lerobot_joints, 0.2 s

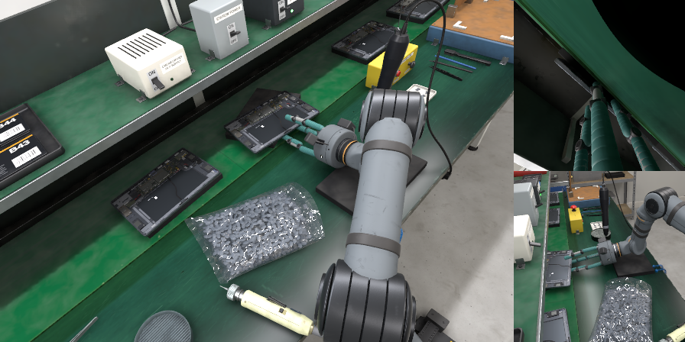R joints 19 44 66 98 94 82 -99, 668 -411 781, 97 -9 -21, -21 2 -98, 50. Torso joints 593. Camera 156 112 1419, 55 -39 -74, -69 -71 -13
{"j1.pos": 18.6, "j2.pos": 44.3, "j3.pos": 65.7, "j4.pos": 97.7, "j5.pos": 94.4, "j6.pos": 82.3, "j7.pos": -98.5, "grip.pos": 39, "t1.pos": 592.6}

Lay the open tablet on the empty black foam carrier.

{"j1.pos": 18.7, "j2.pos": 46.2, "j3.pos": 64.0, "j4.pos": 100.8, "j5.pos": 92.5, "j6.pos": 82.7, "j7.pos": -99.5, "grip.pos": 39, "t1.pos": 592.5}
